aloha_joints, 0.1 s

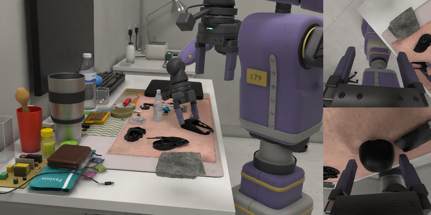R joints 90 135 -123 133 -89 64 -106, 78 -292 785, -5 39 -92, -99 -13 0, 68. L joints 125 28 -94 94 115 -97 67, 360 56 1025, 0 0 -100, 0 -100 0, 68. Torso joints 285. Camera 892 536 1145, -62 -74 -27, -77 63 4
[2.176, 0.482, -1.638, 1.647, 2.004, -1.693, 1.177, 1.00, 1.575, 2.354, -2.140, 2.327, -1.546, 1.114, -1.850, 1.00, 0.285]

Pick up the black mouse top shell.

[2.175, 0.482, -1.639, 1.648, 2.003, -1.692, 1.177, 1.00, 1.548, 2.308, -2.195, 2.319, -1.577, 1.030, -1.829, 1.00, 0.286]
